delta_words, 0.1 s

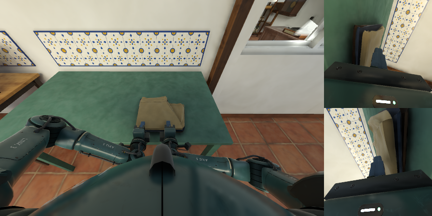R 34 501 338, -1 27 96, -1 96 -27, 0. L -104 501 335, -1 27 96, 1 -96 27, 0. Base. Head 0 48. Camera 1382, 0 74 67, 100 0 0

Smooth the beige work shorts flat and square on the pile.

R right 3 down 19 near 1 tipaway 0 open 1 L right 3 down 18 tipaway 0 open 1 B500500500
